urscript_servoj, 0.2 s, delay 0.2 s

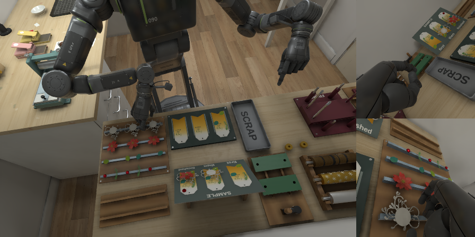R joints 58 43 -95 129 23 -107 121, 342 -179 33, 2 -1 -100, 82 -58 2, 30, tips 15 16 107, 16 78 108, 6 44 74, -10 40 66, -21 39 59. L joints 1 38 31 114 74 -85 -32, 391 384 163, 23 -16 -96, -80 54 -28, 0, tips 33 -78 94, 29 -110 122, 6 -40 64, -10 -38 59, -22 -38 55. Torso joints 374. Base. Camera 786 -104 747, -50 6 -86, 28 96 -9
servoj([1.0080, 0.7437, -1.6511, 2.2597, 0.3930, -1.8590, 2.1139]) # right
rq_move(175) # right
set_thumb([0.015, 0.016, 0.107]) # right
set_index([0.016, 0.078, 0.108]) # right
set_middle([0.006, 0.044, 0.074]) # right
set_ring([-0.010, 0.040, 0.066]) # right
set_little([-0.021, 0.039, 0.059]) # right
servoj([0.0127, 0.6556, 0.5406, 1.9948, 1.2993, -1.4856, -0.5655]) # left
rq_move(255) # left
set_thumb([0.033, -0.078, 0.094]) # left
set_index([0.029, -0.110, 0.122]) # left
set_middle([0.006, -0.040, 0.064]) # left
set_ring([-0.010, -0.038, 0.059]) # left
set_little([-0.022, -0.038, 0.055]) # left
set_torso([0.374])
set_base([0.000, 0.000, 0.0000])

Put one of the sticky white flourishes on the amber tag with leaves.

servoj([0.9956, 0.7016, -1.6936, 2.1846, 0.3579, -1.8211, 2.1342]) # right
rq_move(174) # right
set_index([0.016, 0.079, 0.108]) # right
set_middle([0.006, 0.044, 0.075]) # right
set_little([-0.021, 0.039, 0.060]) # right
servoj([0.0116, 0.6545, 0.5405, 1.9947, 1.2986, -1.4849, -0.5667]) # left
set_index([0.029, -0.109, 0.121]) # left
set_base([0.000, 0.000, 0.0001])
